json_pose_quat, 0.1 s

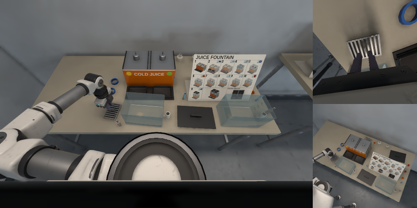R 632 287 73, 0 0 -100, 98 -20 0, 20. Base. Head 0 58. Camera 239 0 726, 53 0 -85, 0 -100 0
{"arm": {"position": [0.632, 0.287, 0.073], "rotation": [0.000, -0.776, -0.631, -0.003], "gripper": 0.020}, "base": [0.000, 0.000, 0.000], "head": [0.000, 1.011]}

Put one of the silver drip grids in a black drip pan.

{"arm": {"position": [0.633, 0.287, 0.051], "rotation": [0.000, -0.774, -0.634, -0.003]}, "head": [0.000, 1.010]}
